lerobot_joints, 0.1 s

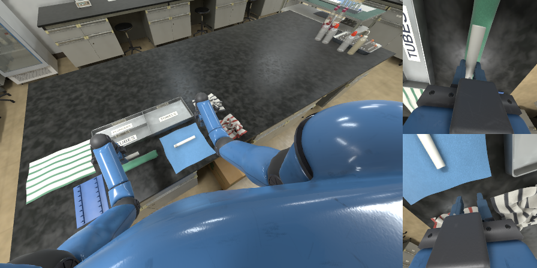R joints 1 30 67 0 -96 -90, 612 -228 855, 0 -1 -100, 100 -1 0, 34. L joints 10 15 91 0 -106 -92, 518 296 867, 0 1 -100, -99 -15 0, 22. Torso joints 714. Base. Head -21 59. Camera 94 -25 1625, 48 -19 -86, -36 -93 0
{"right_j1.pos": 1.2, "right_j2.pos": 29.6, "right_j3.pos": 66.5, "right_j4.pos": -0.3, "right_j5.pos": -96.0, "right_j6.pos": -90.4, "right_grip.pos": 36, "left_j1.pos": 10.2, "left_j2.pos": 15.0, "left_j3.pos": 91.2, "left_j4.pos": -0.4, "left_j5.pos": -106.1, "left_j6.pos": -91.8, "left_grip.pos": 23, "t1.pos": 714.4, "forward.pos": 0.0, "left.pos": 0.0, "turn_left.pos": 0.0, "pan.pos": -21.3, "tilt.pos": 59.0}

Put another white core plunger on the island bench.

{"right_j1.pos": 1.2, "right_j2.pos": 29.6, "right_j3.pos": 66.6, "right_j4.pos": -0.3, "right_j5.pos": -96.0, "right_j6.pos": -90.4, "right_grip.pos": 36, "left_j1.pos": 4.1, "left_j2.pos": 15.2, "left_j3.pos": 90.9, "left_j4.pos": -0.2, "left_j5.pos": -106.0, "left_j6.pos": -85.7, "left_grip.pos": 17, "t1.pos": 714.4, "forward.pos": 0.0, "left.pos": -0.2, "turn_left.pos": 0.0, "pan.pos": -21.3, "tilt.pos": 59.0}
